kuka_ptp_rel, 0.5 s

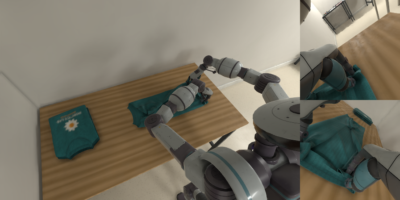R joints 97 43 -83 64 119 -68 -81, 818 -262 22, 1 4 -100, 0 100 4, 11, tips 21 40 154, 30 72 155, 6 72 154. L joints 85 11 -75 89 71 -60 -20, 625 -259 23, 1 -2 -100, -1 100 -2, 8, tips 21 -42 154, 30 -69 155, 6 -72 155. Torso joints 449. Base. Camera 98 501 1080, 53 -26 -81, -40 -92 3

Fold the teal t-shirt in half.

R: PTP_REL {A1 0.01, A2 -0.21, A3 0.08, A4 0.34, A5 -0.27, A6 0.21, A7 0.56}
R: GRIP(0.0)
R: SET_thumb({thumb_x 0.1, thumb_y 0.5, thumb_z -0.3})
R: SET_index({index_x 0.1, index_y -7.6, index_z -0.1})
R: SET_middle({middle_x -0.1, middle_y -6.9, middle_z -0.1})
L: PTP_REL {A1 -0.07, A2 0.46, A3 0.10, A4 0.43, A5 0.09, A6 -0.07, A7 -0.07}
L: GRIP(0.0)
L: SET_thumb({thumb_x 0.1, thumb_y 0.3, thumb_z -0.5})
L: SET_index({index_x 0.2, index_y -0.1, index_z 0.1})
L: SET_middle({middle_x -0.1, middle_y 6.7, middle_z -0.3})
